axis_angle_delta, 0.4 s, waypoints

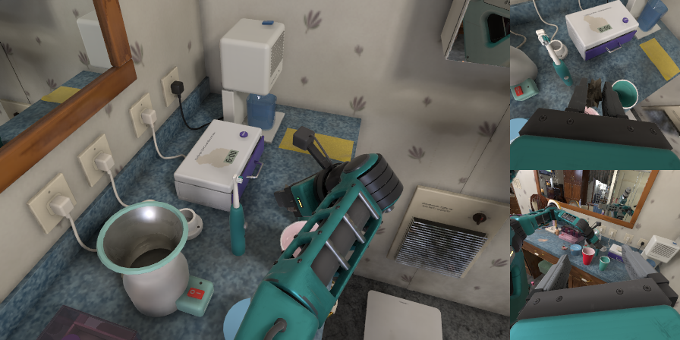R 302 -137 393, 36 92 -14, 89 -29 35, 94. L 516 244 169, 70 9 -71, 12 -99 -1, 29. Camera 150 503 630, 66 -34 -67, -45 -89 0

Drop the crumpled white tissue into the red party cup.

right position: 0.0 0.0 0.0; rotation: -0.45 -0.23 -0.86 0.1
left position: -7.0 0.6 -1.7; rotation: -0.16 0.72 -0.67 4.1; gripper: 2.3
